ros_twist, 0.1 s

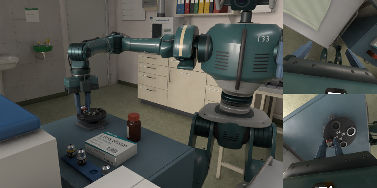R 367 -514 73, 1 0 -100, -84 54 -1, 23. L 484 133 284, 0 0 -100, 0 -100 0, 110. Base. Camera 1029 -10 381, -88 -36 -30, -38 92 0

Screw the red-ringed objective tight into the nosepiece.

right_twist: {linear: {x: 0.000, y: 0.000, z: 0.000}, angular: {x: 0.05, y: -0.02, z: -0.49}}
right_gripper: {position: 0.018}
left_twist: {linear: {x: 0.000, y: 0.000, z: 0.000}, angular: {x: 0.00, y: 0.00, z: 0.00}}
left_gripper: {position: 0.110}
cmd_vel: {linear: {x: 0.000, y: 0.000}, angular: {z: 0.00}}
